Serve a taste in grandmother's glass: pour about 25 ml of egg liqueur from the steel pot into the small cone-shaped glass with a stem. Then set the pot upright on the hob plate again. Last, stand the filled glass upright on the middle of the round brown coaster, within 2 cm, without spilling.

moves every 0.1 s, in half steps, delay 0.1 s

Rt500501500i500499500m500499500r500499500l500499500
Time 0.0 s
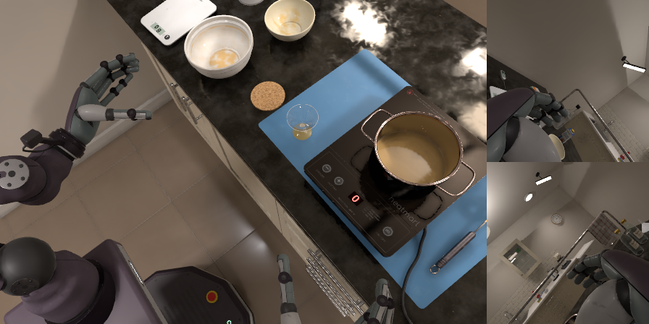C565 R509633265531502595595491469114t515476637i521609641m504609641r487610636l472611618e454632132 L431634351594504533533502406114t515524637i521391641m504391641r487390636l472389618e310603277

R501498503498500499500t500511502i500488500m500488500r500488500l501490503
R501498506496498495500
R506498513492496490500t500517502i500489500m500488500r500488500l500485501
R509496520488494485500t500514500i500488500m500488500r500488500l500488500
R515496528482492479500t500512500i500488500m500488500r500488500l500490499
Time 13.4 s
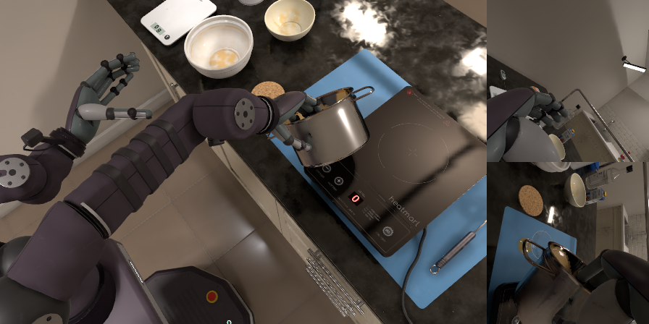C565 R508670334554580474519519596000t516530639i520546640m503545638r488547637l472564621e419605253 L431634351594504533533502406114t515524637i521391641m504391641r487390636l472389618e310603277

hold
hold
hold
R497492498500500496500
R494492501497500493500t498529489r502488492l500496499
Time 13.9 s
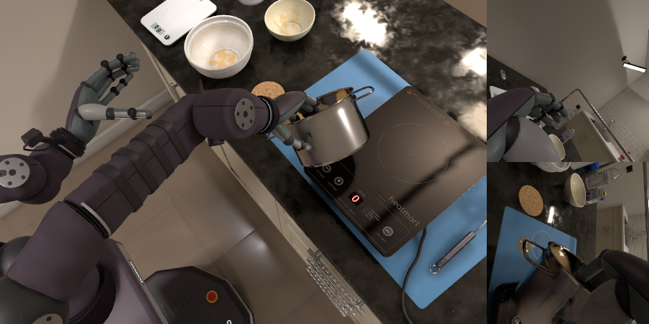C565 R508670334554580474519519596000t516530639i520546640m503545638r488547637l472564621e419605253 L431634351594504533533502406114t515524637i521391641m504391641r487390636l472389618e310603277

R493492503495500492500
R492490505494500491500
R494486506494502491500
R494486506494502491500
R494484506495502492500
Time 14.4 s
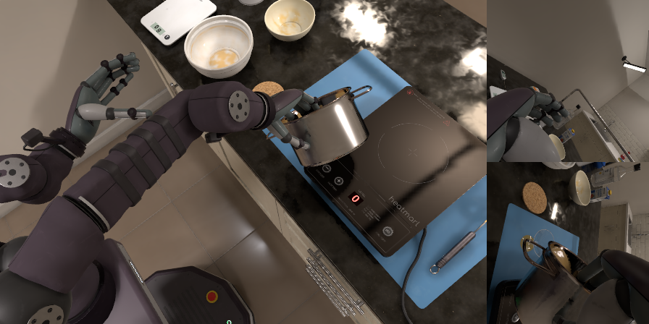C565 R507670335556577469520524595000t516530639i520546640m503545638r489547637l472564620e418607255 L431634351594504533533502406114t515524637i521391641m504391641r487390636l472389618e310603277

R494484506495500492500
R495484504495500492500
R497486505
R498488503499500494500
R497490501501500494500
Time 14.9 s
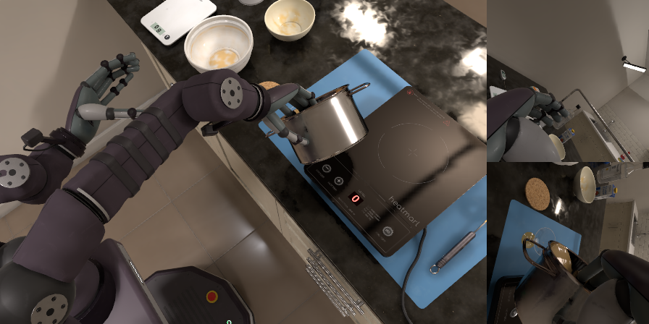C565 R506668336558573464521529593000t516530639i520546640m503545638r489548637l472564620e417609258 L431634351594504533533502406114t515524637i521391641m504391641r487390636l472389618e310603277

hold
Rt497528490m502490494r501488491
hold
hold
hold
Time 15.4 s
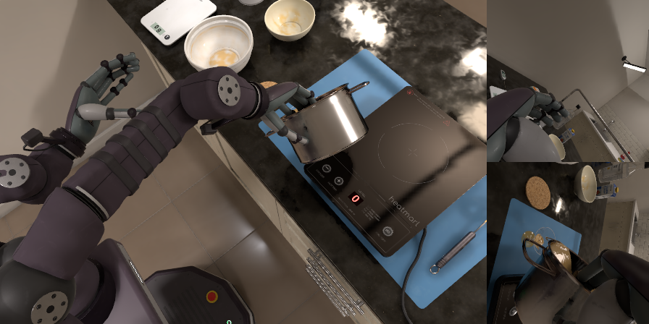C565 R506668337559572464522529593000t515530639i520546640m504545638r488548636l472564620e417610258 L431634351594504533533502406114t515524637i521391641m504391640r487390636l472389618e310603277

hold
R498490499
hold
hold
hold
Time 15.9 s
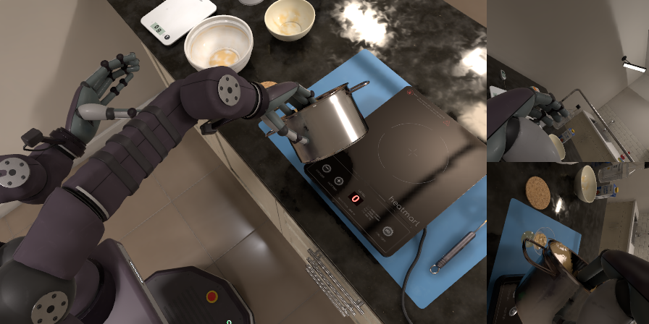C565 R506668337559572464522529593000t515530639i520546640m504545638r488548636l472564620e417610258 L431634351594504533533502406114t515524637i521391641m504391641r487390636l472389618e310603277

hold
hold
hold
hold
hold
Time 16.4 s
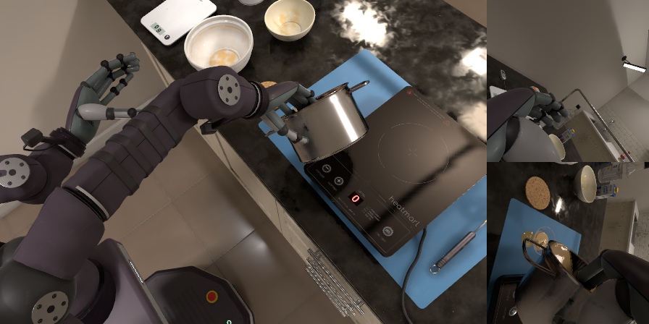C565 R506668337559572464522529593000t515530639i520546640m504545638r488548636l472564620e417610258 L431634351594504533533502406114t515524637i521391641m504391641r487390636l472389618e310603277

hold
hold
hold
hold
hold
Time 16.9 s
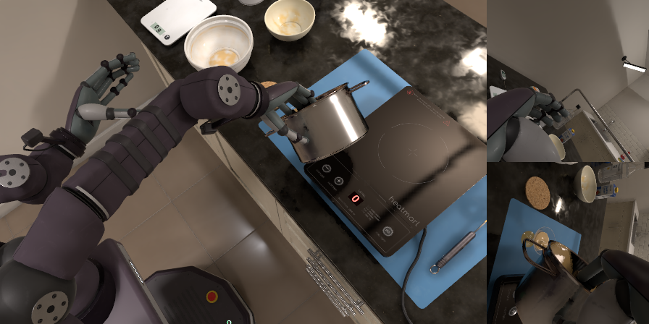C565 R506668337559572464522529593000t515530639i520546640m504545638r488548636l472564620e417610258 L431634351594504533533502406114t515524637i521391641m504391641r487390636l472389618e310603277

hold
R500494496506500499500m501490493r502488492
R501498491509500501500
R504504486517500503500
R504506482520500505500
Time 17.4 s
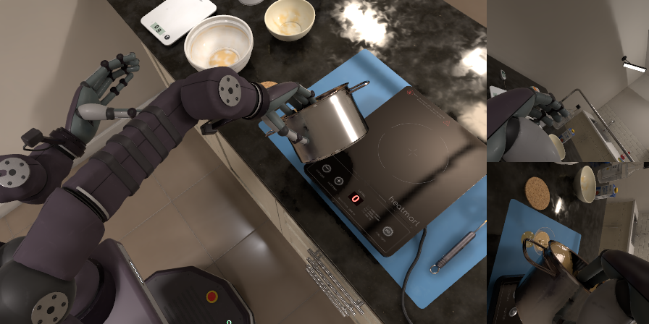C565 R506668336558573464521529593000t515530639i520546640m505545638r488548636l472564620e417609258 L431634352594504533533502406114t515524637i521391641m504391641r487390636l472389618e310603277

R506506483520500505500
R504502486517500503500
R503500492
R499496494508500498500
hold
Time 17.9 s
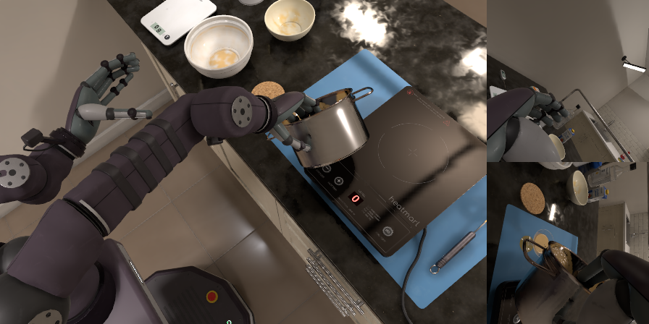C565 R507671334554579472520520596000t515530639i520546640m505545638r488548636l472564620e418606253 L431634351594504533533502406114t515524637i521391641m504391641r487390636l472389618e310603277

hold
hold
hold
hold
hold
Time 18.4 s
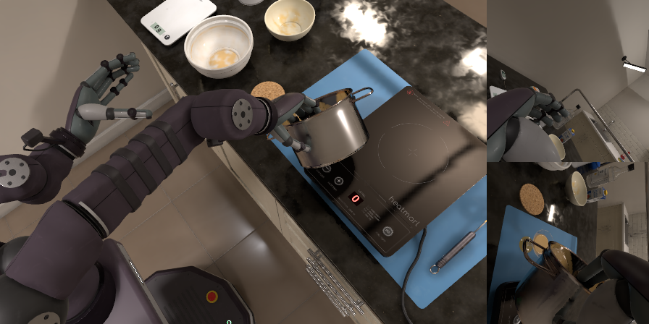C565 R507671334554579473520519596000t515530639i520546640m505545638r488548636l472564620e418606253 L431634351594504533533502406114t515524637i521391641m504391641r487390636l472389618e310603277

hold
hold
hold
hold
hold
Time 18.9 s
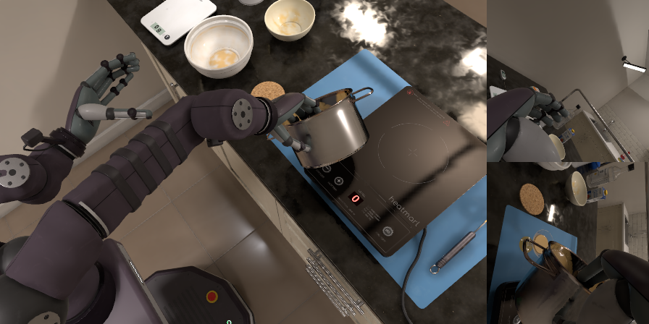C565 R507671334554579473520519596000t515530639i520546640m505545638r488548636l472564620e418606253 L431634351594504533533502406114t515524637i521391641m504391641r487390636l472389618e310603277

R500492496507500500500
R503492492512500500500
R509492489518502502500
R514494485523506505500
R524492484531514507500
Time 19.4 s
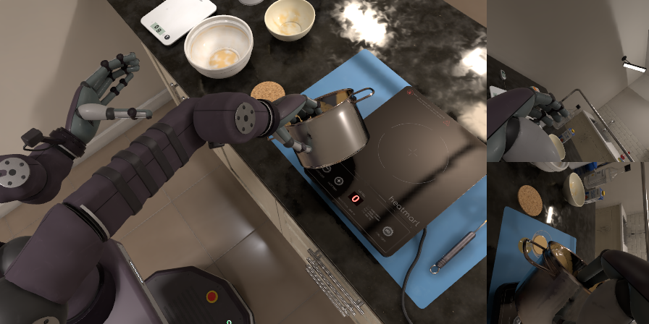C565 R508671334553581475520516597000t515530639i520546640m505545638r488548636l472564620e419605251 L431634351594504533533502406114t515524637i521391641m504391641r487390636l472389618e310603277

R531490484534520509500
R539490487537524509500t499528490m499490493l501496498
R540490489538526507500
R543492491537530504500
R543496491537530504500
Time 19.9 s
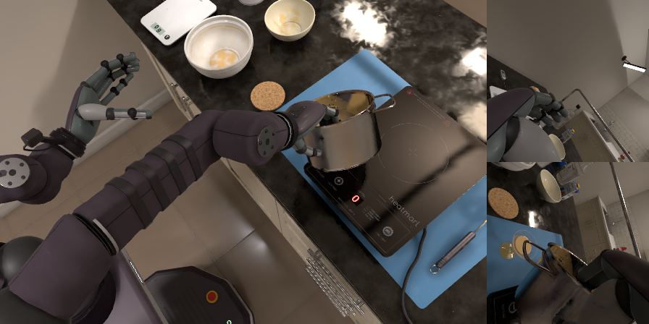C565 R514671332544589487532498595000t515530639i520546640m503545637r488547635l472563619e421603249 L431634351594504533533502406114t515524637i521391641m504391641r487390636l472389618e310603277

R544504494538532503500
R545510495538532500500t499529489r502490494l499498500
R549514497537532497500
R549516500537532497500
R551520501536532494500
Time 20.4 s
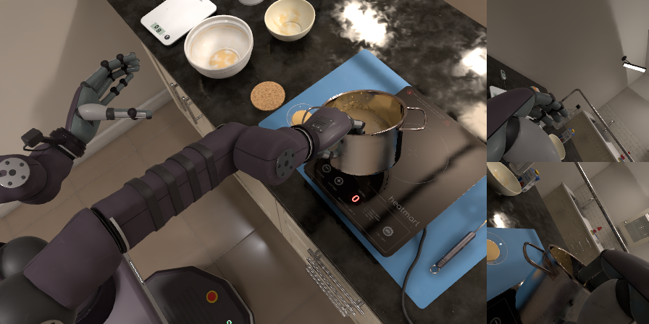C565 R523674332538592499553479582001t515530639i520546640m502544637r488547635l472563619e421606253 L431634351594504533533502406114t515524637i521391641m504391641r487390636l472389618e310603277

R551522501535532493500
R552524504534532491500
R553524505534532491500
R557528507532534490500r501492494l500497499
R559530508531534488500
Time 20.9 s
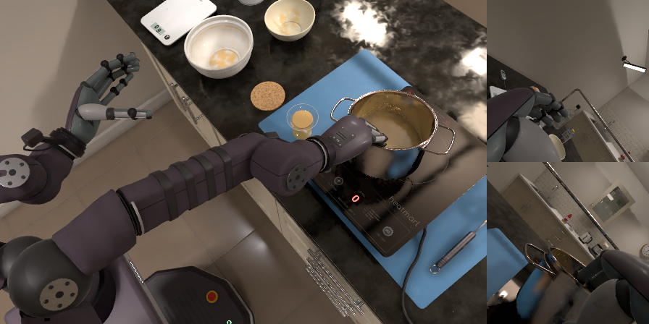C565 R534680333540591511570461560001t515529640i520546640m502544637r488546635l471562619e418617265 L431634351594504533533502406114t515524637i521391641m504391641r487390636l472389618e310603277

R559532508527534486500
R557532507526532485500
R545528507520526487500
R533526504515518488500i499490496m503491493r502494496
R519522500508512491500
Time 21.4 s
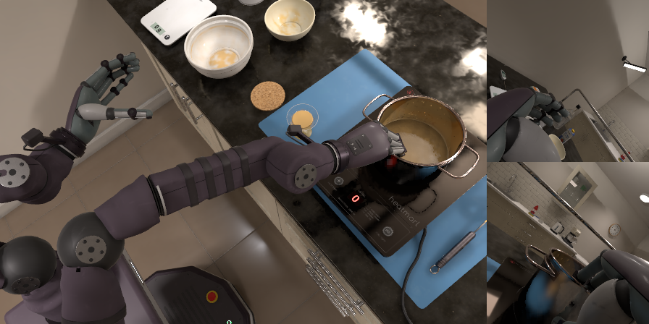C565 R547688336548586517579449535001t515529640i520547640m502543637r487545634l471560619e418640280 L431634352594504533533502406114t515524637i521391641m504391641r487390636l472389618e310603277

R508518498505506492500
R505514496
R500510496r501495497l500499500
R500506496500500493500
R498502496
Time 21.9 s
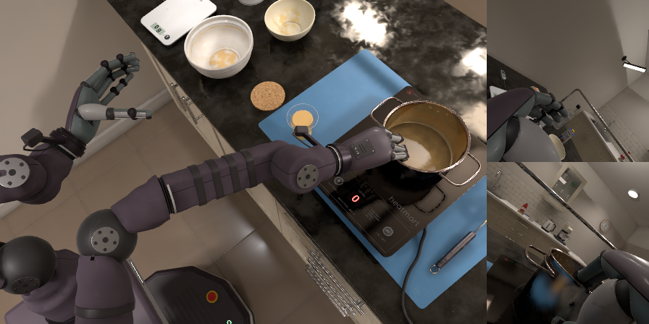C565 R550693337551584518579446528001t515529640i520547640m506544637r488545634l471560619e418649284 L431634351594504533533502406114t515524637i521391641m504391641r487390636l472389618e310603277

hold
R498496496499500494500
hold
Rr500496498l501499500
hold
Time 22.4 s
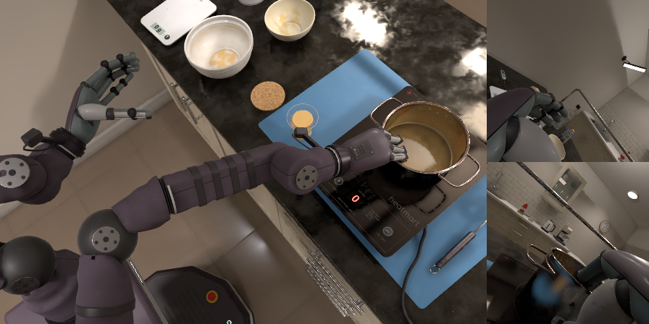C565 R550694337551584518579446529001t515529640i520547640m506544637r488545634l471559619e417650284 L431634351594504533533502406114t515524637i521391641m504391641r487390636l472389618e310603277

hold
R500500496498500499500t499516495i500495498m499495496r501498499
Rt501500500i501500500m500499500r501500500l499500500
R499498497t500498500i500502500m500502500r500502500l499503500
R498496499t499496500i500504500m501504500r500505500l499505500
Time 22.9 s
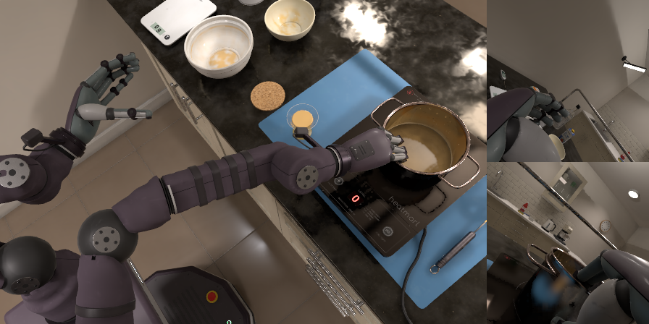C565 R550694336550585517580447529003t516528640i521547640m506544637r488545634l472559619e418650284 L431634351594504533533502406114t515524637i521391641m504391641r487390636l472389618e310603277

R498494499t498492499i500513500m501513501r499514501l500511501
R499490497t499479499i500523500m500521502r500520501l501518502
R500482496t499484500i500517500m499523503r500523501
R500474496t500491500i500514500
R499464494m498509501r500509501l501500500
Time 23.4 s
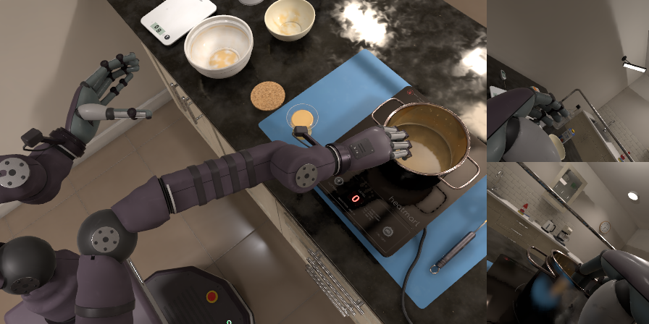C565 R550693337551584517579446529043t515509639i521568640m506565639r488566635l472577621e418650284 L431634351594504533533502406114t515524637i521391641m504391641r487390636l472389618e310603277

R498456496t500501500
R494444494t500501500
R493434493
R491428492
R490428494
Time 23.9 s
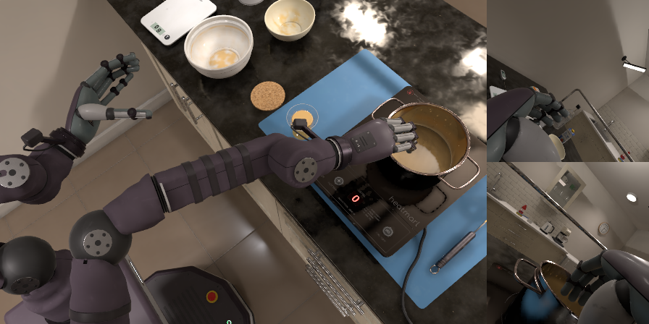C565 R549683336552584517579446529050t515509640i521574640m504574640r488575636l473578621e417644282 L431634351594504533533502406114t515524637i521391641m504391641r487390636l472389618e310603277

R490440494
R493456496
R496474495
hold
hold
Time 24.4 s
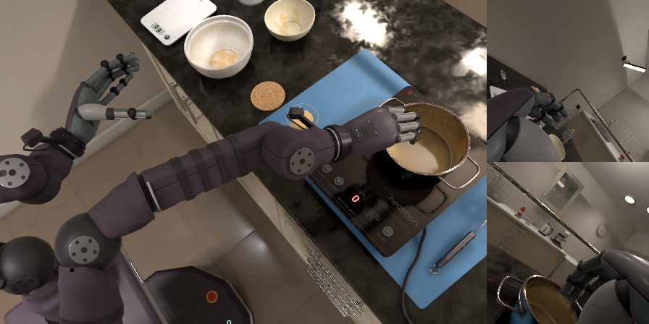C565 R548672336552584517579446529050t515509640i521574640m504574640r488575636l473577621e416638279 L431634351594504533533502406114t515524637i521391641m504391641r487390636l472389618e310603277

hold
hold
hold
Li501500500r500510501l500502501
Li502500500m501500500r501545493l499525508
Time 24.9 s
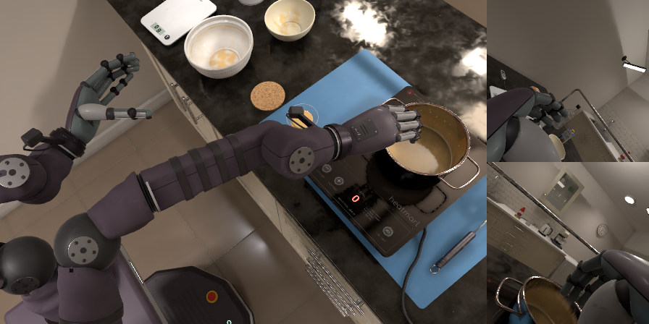C565 R548672336552584517579446529050t515509640i521574640m504574640r488575636l473577621e416638279 L431634351594504533533502406114t515524637i521391641m504391641r487390636l472389618e310603277

Lm502500500r502569468l501564497
Li502500500r503563442l505577462
Lr502533444l506550438
Lr502508468
Lr501500489l502497478
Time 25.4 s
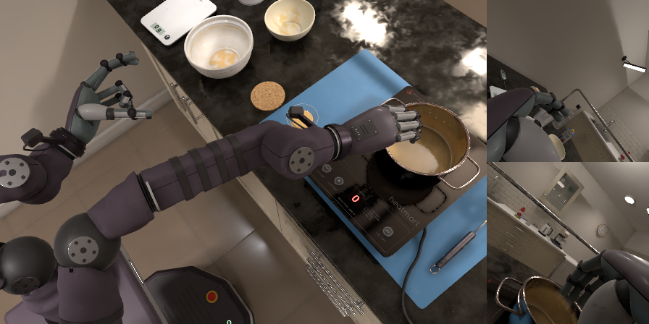C565 R548672336552584517579446529050t515509640i521574640m504574640r488575636l473577621e416638279 L431634351594504533533502406114t515525637i524391641m506391641r490468582l476471585e310603277

Lr500500496
R498494492 L502502497t500490502i500512500m500512500r500500498l500500498
R496492488500498500500 L508506498499500502500t500489502l500500499
R491484476501496498500 L522516499497498505500t500486502i500511500m500512500
R487474464503492495500 L536528499496498510500t500489501i500511500m500512500
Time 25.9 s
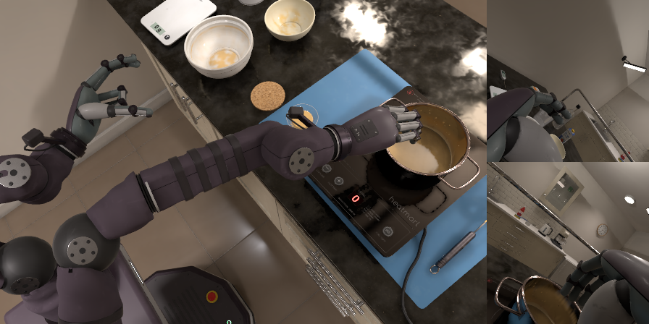C565 R547672335552584517579446529050t515509640i521574640m504574640r488575636l473577621e416637279 L431635352594504533533502406103t515518639i524401641m506400641r491468570l478469563e310603278

R482464446506490494500 L554544500494496513500i500512500m500512500
R478458430507486493500 L571558504492494516500i500512500m500512500
R474456416507484493500 L586568506490492520500t500496498i500505500m500505500
R478460402506482490500 L595576507488492523500t500500499i500501500m500501500
R481466390506482490500 L595580507490494524500t500491501i499505499m500505499r500500498l500500499
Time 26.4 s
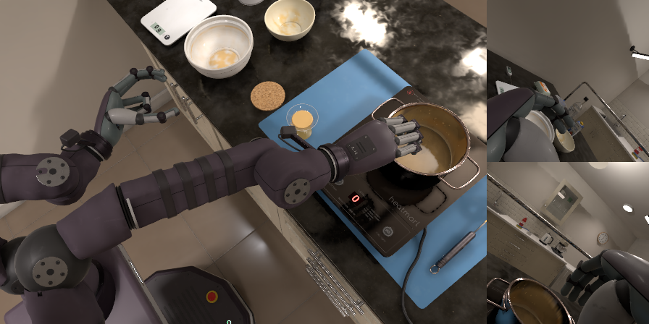C565 R544665325554581524574441533050t515509640i521574640m504574640r488575636l473577621e412622270 L442645353592515536536501407075t515506640i524416641m506416641r491468570l478468563e326595289

R487472381509480489500 L592582508491494523500t500496500i500502500m500502500r500500499l499500500
R489476373509480489500 L588586505489494521500r500500501l500500501
R490480372509480489500 L586590506490494520500t500498499r500500501l500500501
R491482370509480489500 L586594506490494520500t500491500i500505499m500504499r500500499l500500499
R493482371509480489500 L583596507490494520500t499500500i500501500m501500500r500500499l500500499
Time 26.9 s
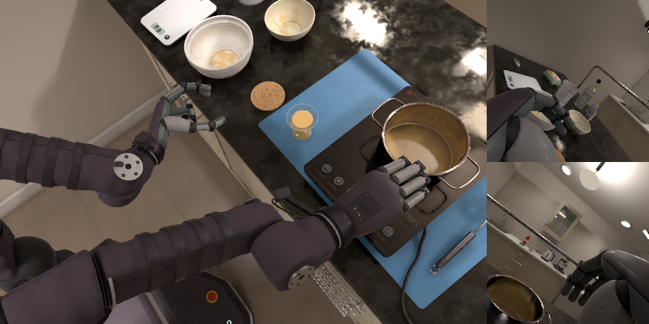C565 R541658302556574536563433539050t515509640i521574640m504574640r488575636l473577621e416598242 L461663355587532538540500409067t515500640i524418641m506418641r491468570l478468563e354593306

R495482372509478489500 L581594506491494518500t500501500i500499500m500499500r500500501
R495482375508480491500 L578594506491494518500r500500501
R495486384508482491500 L573594508492494516500
R495490398505484492500 L567594509492496516500m500499500
R497492421504486493500 L556592511492496516500
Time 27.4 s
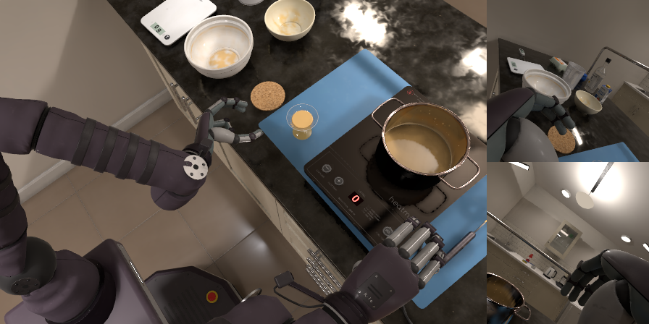C565 R540654277556567548552426543050t515509640i521574640m504574640r488575636l473577621e427588204 L478684357580546539545499410065t515498640i524418641m506418640r491468570l478468562e380600318

R497492444 L548588511493496515500
R498494466504494498500 L536578510495496511500
R497494482 L525566509496498510500
L516550508
R498496496500500500500 L510534506498500503500
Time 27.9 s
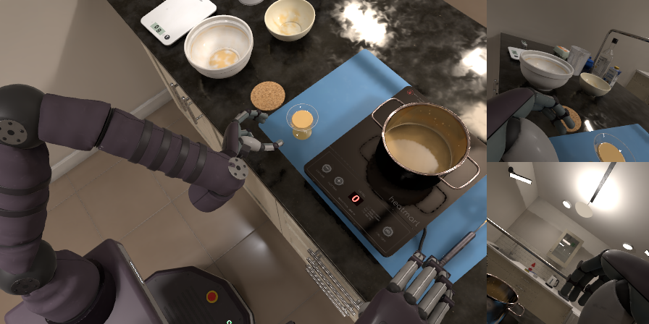C565 R539653266555564553546423545050t515509640i521574640m504574640r488575636l473577621e427589194 L488702359573556539547500412066t515498640i524418641m506417640r491468570l478468562e397610324

L505522503
hold
hold
hold
hold
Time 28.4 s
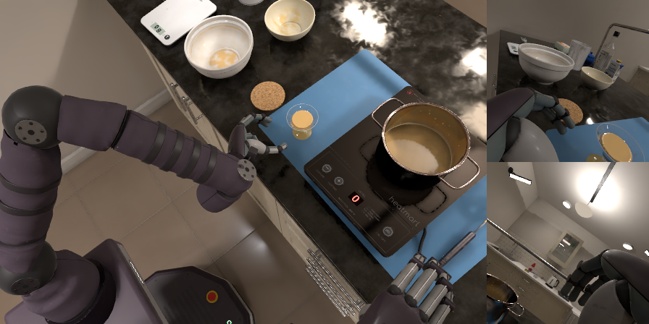C565 R539653266555564553546423545050t515509640i521574640m504574640r488575636l473577621e427588194 L490708360572557539547500412066t515498640i524418641m506417640r491468570l478468562e401613325

hold
hold
R496500500 L496496500
hold
hold
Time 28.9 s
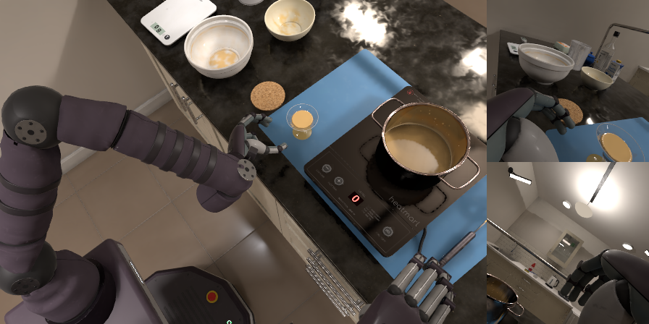C565 R539653266555564553546423545050t515509640i521574640m504574640r488575636l473577621e426588194 L490708360572557539547500412066t515498640i524418641m506417640r491468570l478468562e401613325

R497498501
hold
hold
hold
L503502502t500495500i500505500m500505500
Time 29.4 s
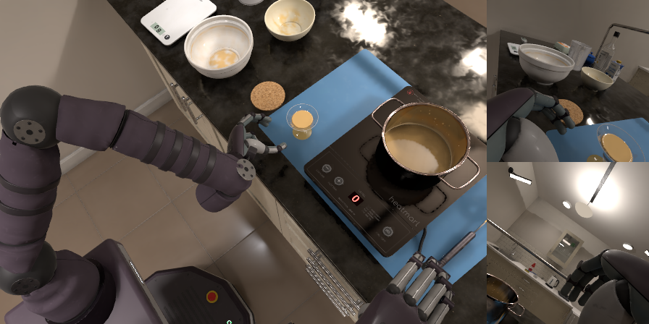C565 R539653266555564553546423545050t515509640i521574640m504574640r488575636l473577621e427588195 L489707360572557539547500412066t515498640i524418641m506417640r491468570l478468562e401613325

L512506507
L527514514t500495500i500505500m500505500
L539520520i500505500m500505500
L548524525i500505500m500505500
L551524527t500503500i500505500m500505500
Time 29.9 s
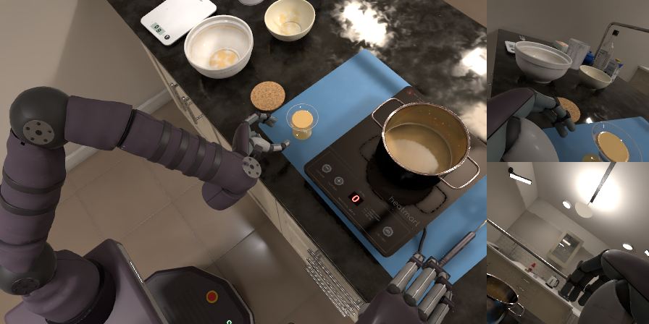C565 R539653266555564553546423545050t515509640i521574640m504574640r488575636l473577621e427588195 L493709362572557539547500412054t515493640i524424641m506423640r491468570l478468562e403616326

L548518525i500505500m500505500
L545512523i500505500m500505500
L538506521500500500500i500505500m500505500
L535504519i500505500m500505500
L528504515i500505500m500505500
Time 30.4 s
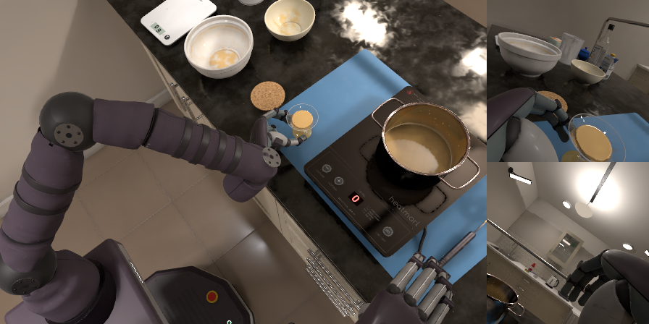C565 R539653266555564553546423545050t515509640i521574640m504574640r488575636l473577621e426588195 L504713368572557539547500412048t516496640i524433641m506432640r491468570l478468562e411623327

L520500510i500505500m500505500
L508500505i500505500m500505500
Li500505500m500505500
Li500505500m500505500
Li500505500m500505500
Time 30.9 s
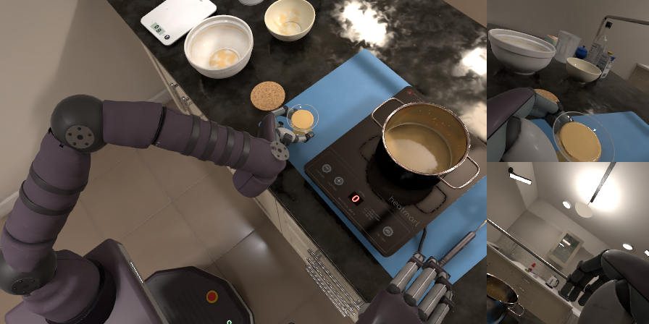C565 R539653266555564553546423545050t515509640i521574640m504574640r488575636l473577621e426588195 L507714369572557539547500412041t516496640i524440641m506440640r491468570l478468562e412625328

Li500505500m500505500
Li500506500m500505500
Li500506500m500505500
Li500506500m500505500
Li500506500m500505500
